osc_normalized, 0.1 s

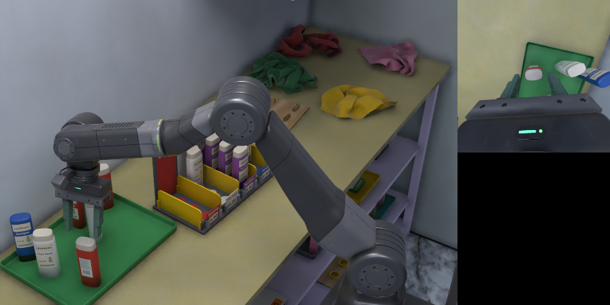R 644 256 172, -7 24 -97, 96 28 0, 58. Base. Camera -276 1054 1212, 45 -68 -58, -83 -56 0

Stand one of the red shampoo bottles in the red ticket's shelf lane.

[0.000, 0.000, 0.000, 0.000, 0.000, 0.000, -0.06, 0.000, 0.000, 0.000]
